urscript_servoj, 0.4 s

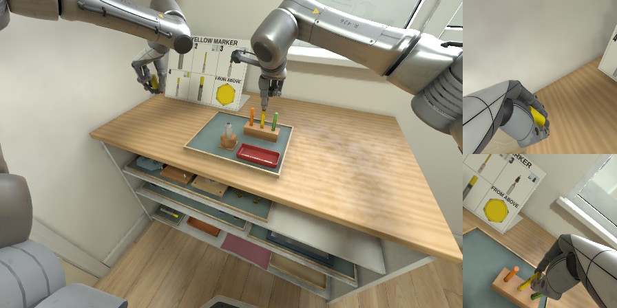R joints 99 30 -66 73 -116 90 -110, 699 42 138, 0 0 -100, 99 -16 0, 1, tips 16 37 134, 18 61 136, 7 47 72, -11 45 63. L joints 123 62 -126 92 97 -91 129, 678 432 163, 0 0 -100, 2 -100 0, 13, tips 16 -35 134, 26 -64 135, 6 -64 135, -11 -47 60. Torso joints 472. Base. Camera 137 21 417, 72 18 -68, 24 -97 0
servoj([1.7230, 0.5282, -1.1498, 1.2784, -2.0320, 1.5680, -1.9112]) # right
rq_move(252) # right
set_thumb([0.016, 0.037, 0.134]) # right
set_index([0.018, 0.061, 0.136]) # right
set_middle([0.007, 0.047, 0.072]) # right
set_ring([-0.011, 0.045, 0.063]) # right
servoj([2.1437, 1.0897, -2.2009, 1.5991, 1.6966, -1.5946, 2.2576]) # left
rq_move(224) # left
set_thumb([0.016, -0.035, 0.134]) # left
set_index([0.026, -0.064, 0.135]) # left
set_middle([0.006, -0.064, 0.135]) # left
set_ring([-0.011, -0.047, 0.060]) # left
set_torso([0.472])
set_base([0.000, 0.000, 0.0000])

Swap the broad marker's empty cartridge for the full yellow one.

servoj([1.7971, 0.5025, -1.1314, 1.3412, -2.0662, 1.6462, -1.8384]) # right
rq_move(255) # right
set_thumb([0.017, 0.043, 0.132]) # right
set_index([0.018, 0.054, 0.133]) # right
set_middle([0.007, 0.048, 0.071]) # right
set_ring([-0.011, 0.045, 0.064]) # right
servoj([2.1457, 1.0905, -2.2005, 1.5979, 1.6974, -1.5964, 2.2553]) # left
rq_move(255) # left
set_thumb([0.010, -0.051, 0.129]) # left
set_index([0.024, -0.054, 0.133]) # left
set_middle([0.006, -0.058, 0.132]) # left
set_torso([0.471])
set_base([0.000, 0.000, -0.0003])
